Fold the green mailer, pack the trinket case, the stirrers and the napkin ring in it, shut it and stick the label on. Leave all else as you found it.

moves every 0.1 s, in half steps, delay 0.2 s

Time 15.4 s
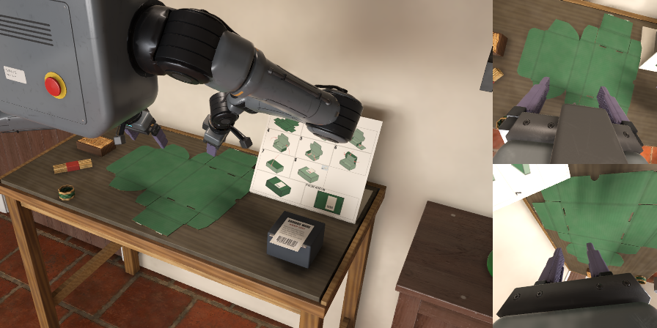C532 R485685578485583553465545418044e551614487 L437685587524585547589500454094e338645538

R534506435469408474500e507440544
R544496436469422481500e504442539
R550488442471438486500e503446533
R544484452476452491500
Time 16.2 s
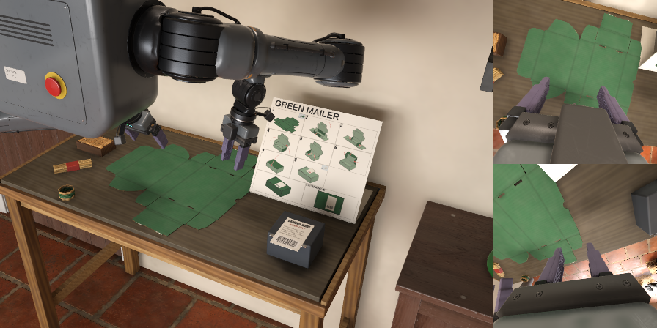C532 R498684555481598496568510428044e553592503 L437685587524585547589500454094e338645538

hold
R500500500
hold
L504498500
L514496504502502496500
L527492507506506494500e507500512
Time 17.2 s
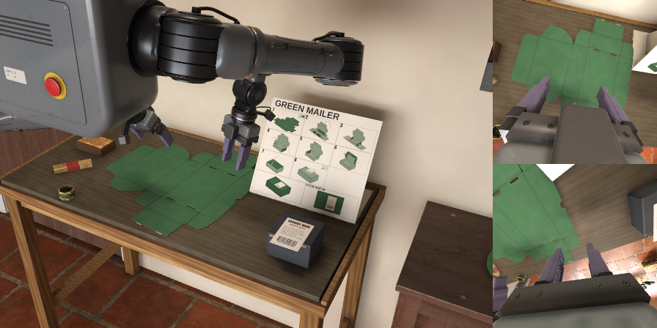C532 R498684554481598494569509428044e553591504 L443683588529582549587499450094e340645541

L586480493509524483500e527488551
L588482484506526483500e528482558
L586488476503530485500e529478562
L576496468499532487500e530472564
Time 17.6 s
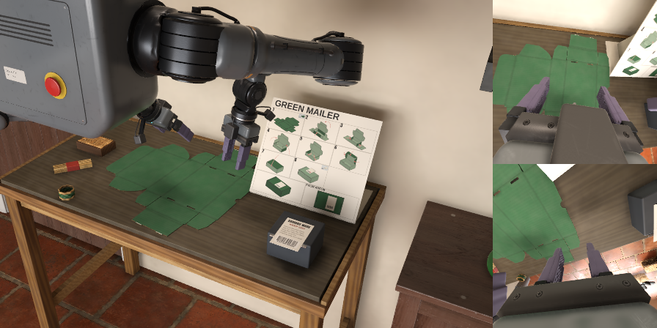C532 R498684554481598494569509428044e553591504 L460679589545574550578494438094e345642552

L562506463493534492500e529464566
L543518462487534498500e528458569
L521528468485530506500e527452567
L497538474481526515500e528446565
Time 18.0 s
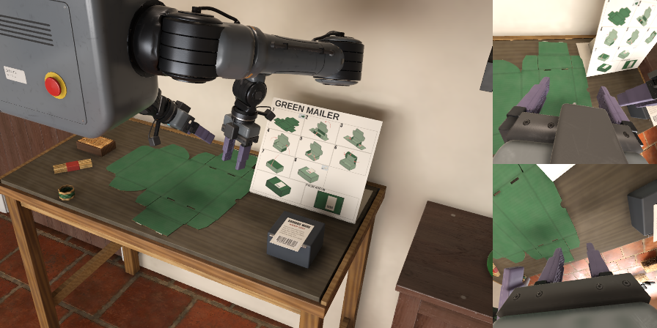C532 R499684554481598494569509428044e553591504 L476678582562569537561487422094e352636566

L471544486478522522500e524440562
L449546499477514529500e522438559
L430542515479506535500e521436553
L416534527482500540500e520438546
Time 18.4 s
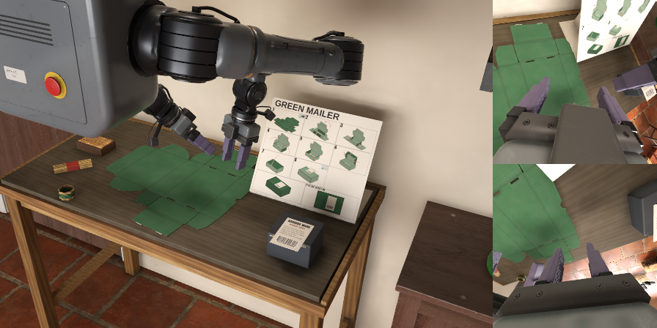C532 R499684554481598494569509428044e553591504 L477685577561578515546481413094e358625581

L406524537484494541500e517438541
L403514544487488542500e516440537
L404504546491486540500e514446529
L411496546493484536500e511450524
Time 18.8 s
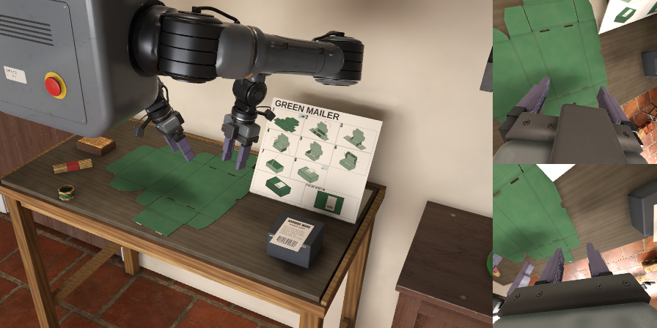C532 R499684554481598494569509428044e553591504 L459693582537593503551482416094e361611591

L420490541496482532500e508458518
L435486535497484527500e508466514
L449488524498488520500e506474510
L468492516499492514500e506486506
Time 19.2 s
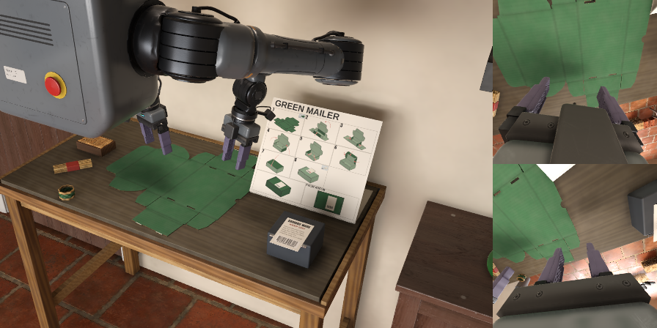C532 R499684554481598494569509428044e553591504 L440692592511599501564493424094e363600596

L483496507e505490504
L497498502501498502500e505496501
hold
hold
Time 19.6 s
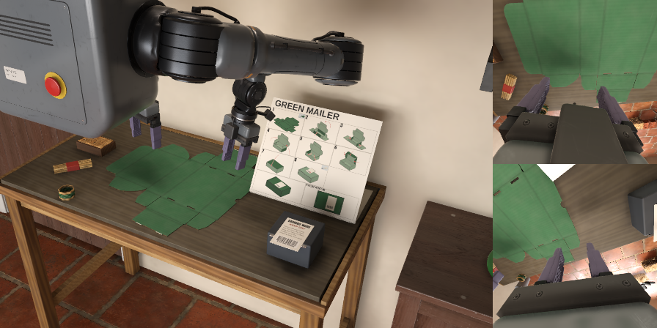C532 R498684554481598494569509428044e553591504 L432690596500600500569500428094e363596598

B500500501
B503496509
B508489526
B514481543
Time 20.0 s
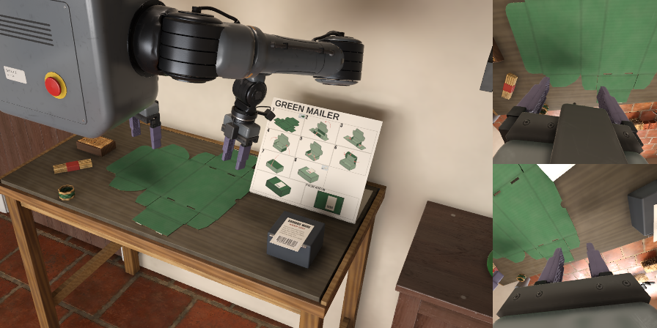C532 R498684555481598494570509429044e553591504 L432690596500600500570500429094e363596598

B518476555
B518475557
B516478551
L499500498 B512484538
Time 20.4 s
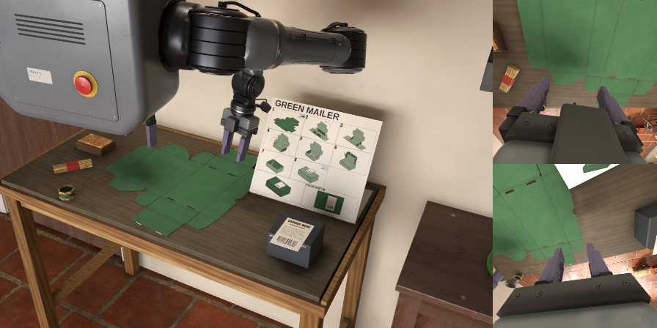C532 R498684566482598491579509439044e558591521 L426690598500600500579500439094e359596591

B506492519
hold
hold
hold
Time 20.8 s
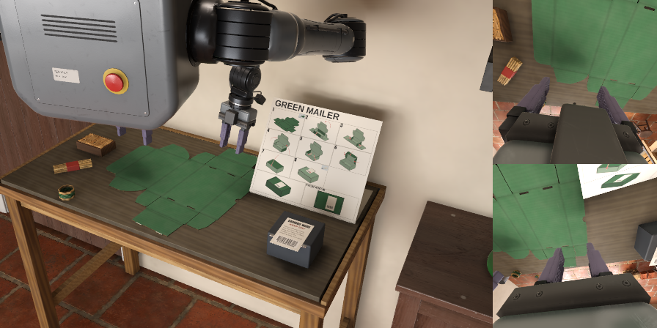C532 R497684574483598490584509447044e561591538 L423690599500600500585500447094e355596585

hold
hold
hold
R500502500 L500502500
R500514500e500514500 L500514500e500514500
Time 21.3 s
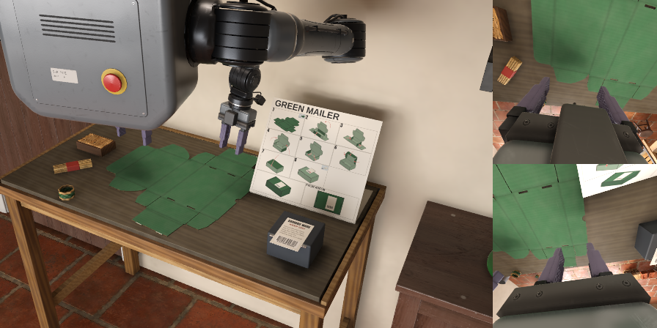C532 R497684574483598490584509446044e561591537 L422690599500600500585500447094e355596585

R500528500e500530500 L500528500e500530500
R499538498e500538500 L499538498e500538500
R500534500e500534500 L500534500e500534500
R500522500e500524500 L500522500e500524500
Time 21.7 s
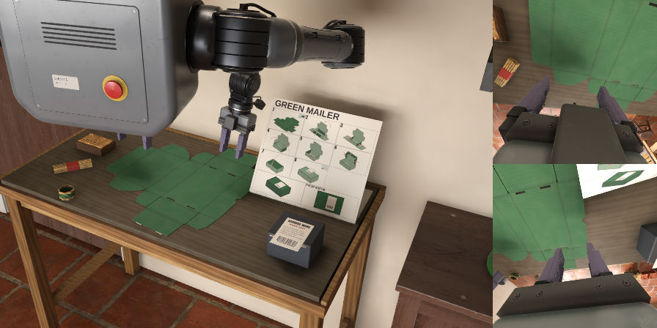C532 R497689574483598490584509446044e561594537 L422695599500600500585500447094e355600585

hold
hold
hold
hold
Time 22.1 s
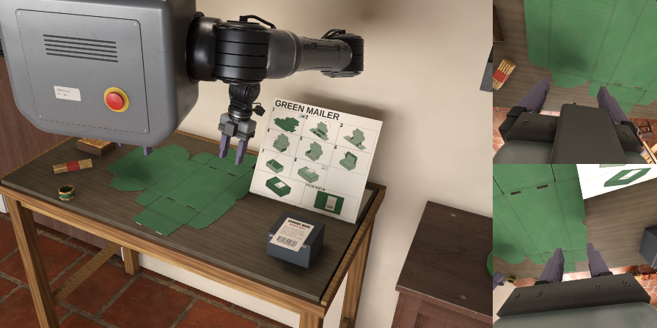C532 R497692574483598490584509446044e561599537 L422698599500600500585500447094e355605585

hold
R500506500 L514506497e514492508
R500512500 L530512492e531490514
R502520499 L557518486e555504515
R500528500 L579526480
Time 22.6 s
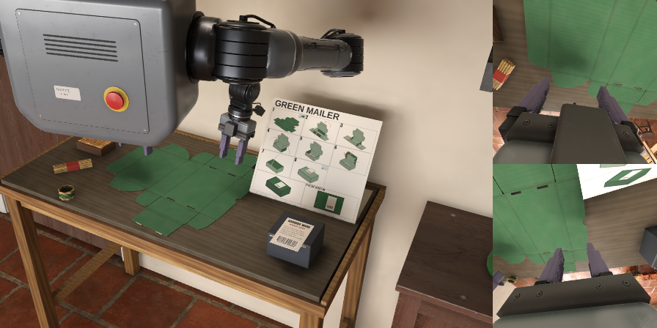C532 R496693574483598490584509446044e561600537 L423699598500600500585500447094e357604585

R502532499 L590534476
R500534500 L594536474
R498534501 L592536475
R500534500 L584538477
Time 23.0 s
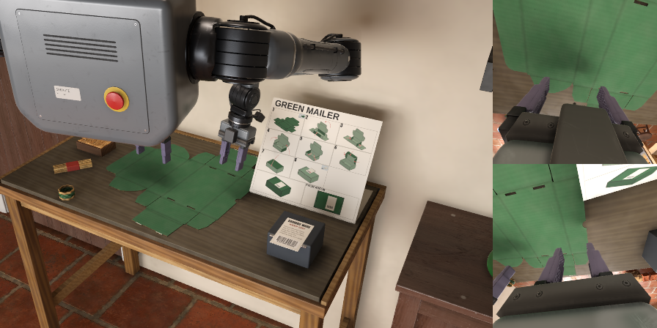C532 R497699574483598490584509446044e560602537 L439705594500600500584500447094e372608588

R502536499 L561544486e566522487
R500536500 L536550491
R498526501 L514540497
R498516501 L503528498
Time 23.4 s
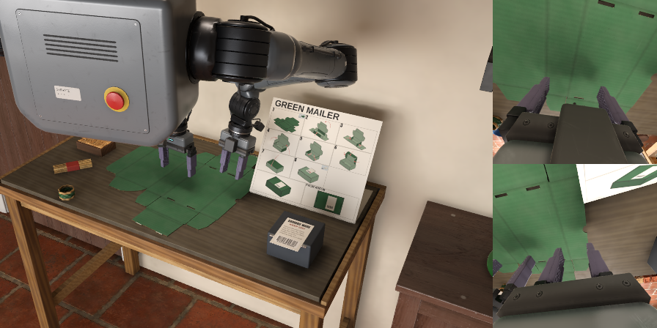C532 R497706574483598490584509446044e558606537 L457714590500600500585500447094e390614586

R500508500 L499512503
R500502500 L500504500
hold
L500500500
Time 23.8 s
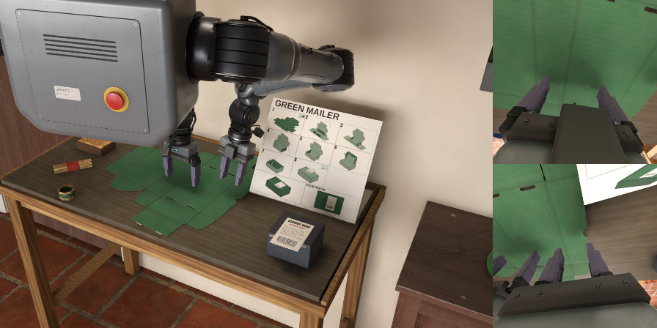C532 R497711574483598490584509446044e557609537 L459720589500600500584500447094e393617584

hold
L499504503
L499512503
L499520503
L499524503
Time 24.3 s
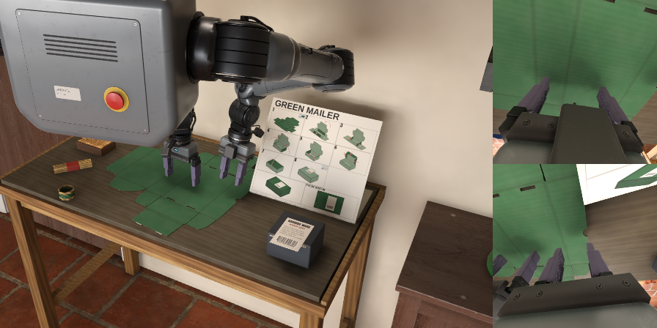C532 R497711574483598490584509446044e557609537 L459720590500600500585500447094e393618584

L499522503500502500500
L498516501
L495508499
R500502500 L488504495
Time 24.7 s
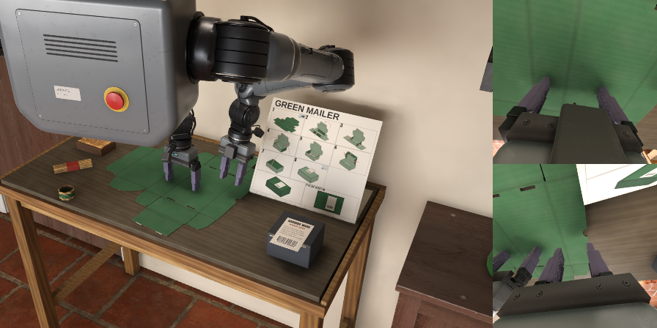C532 R497711574483598490584509446044e557609537 L459725590500600500584500446094e395620582

R500506500502500499500 L480502493
R498512501503500498500 L474500492
R497518499505500497500 L476500491
R497522499507502496500 L479500491
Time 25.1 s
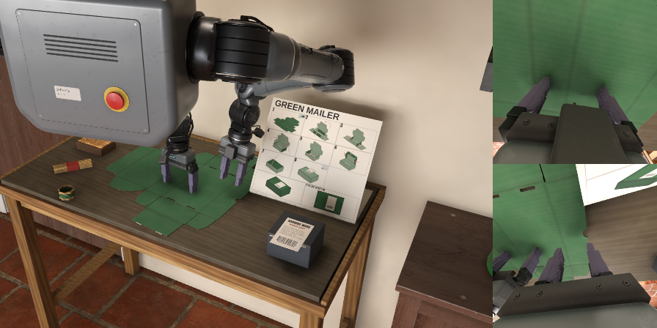C532 R497711574484598490584509446044e557609537 L456726589500600500584500446094e392620582

R500524500508502493500 L487502494
R500522500508500493500 L495504499
R500520500509500495500 L501504502
R500518500509502495500 L501506502
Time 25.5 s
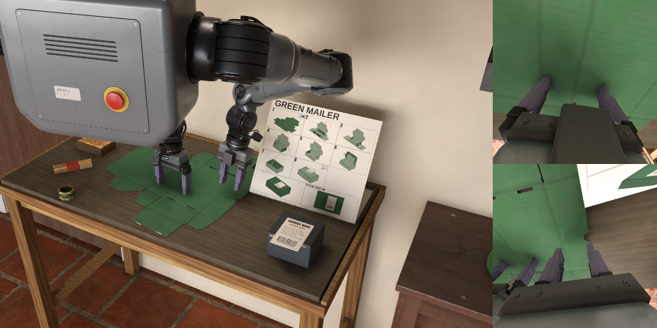C532 R496716574487599495584508446044e556611537 L451727588500600500584500446094e387621583

R500514500507502496500
R500508500503500498500
R500504500
hold
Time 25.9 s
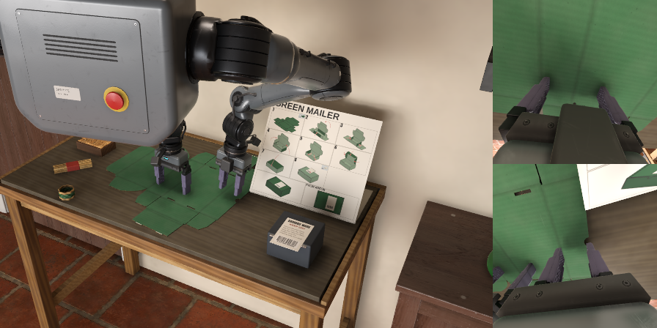C532 R496720574490600501584509446044e555613536 L452727588500600500584500446094e387621583

hold
hold
hold
hold
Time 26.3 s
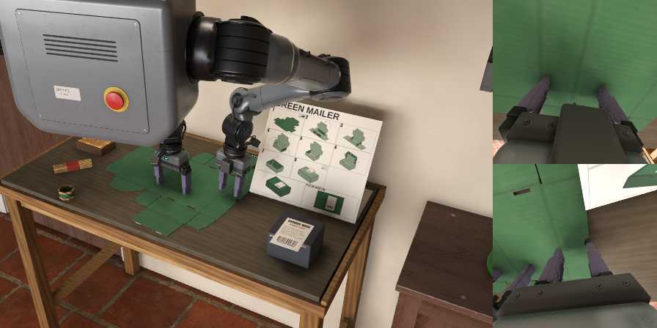C532 R496720574491600501584509446044e555614536 L452727588500600500584500446094e387621583

hold
hold
hold
hold
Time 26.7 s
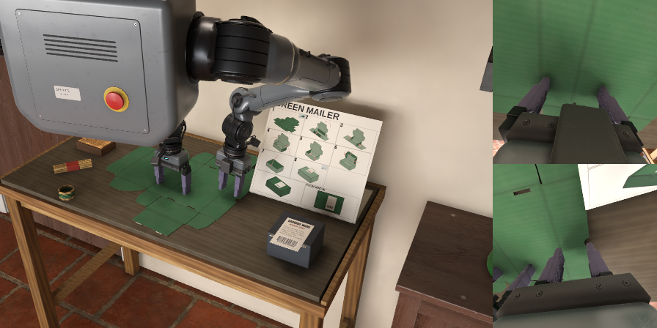C532 R496720574491600501584509446044e555614536 L452727588500600500584500446094e387621583

hold
hold
hold
hold
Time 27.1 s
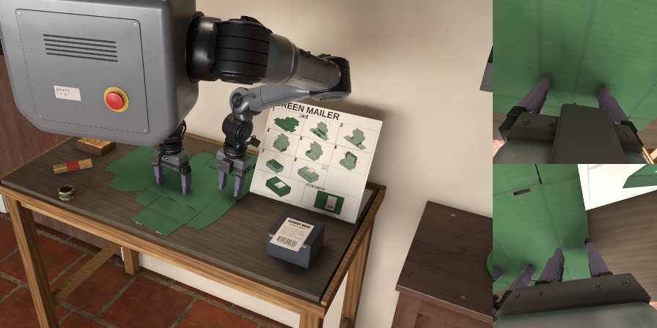C532 R496720574491600501584509446044e555614536 L452727588500600500584500446094e387621583

hold
hold
hold
hold
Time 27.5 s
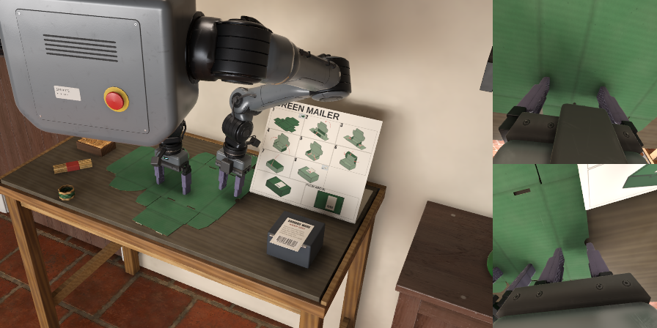C532 R496720574491600501584509446044e555614536 L452727588500600500584500446094e387621583

L498506501
L497508499
L489508497
R500502500 L480510493498500501500e488498502
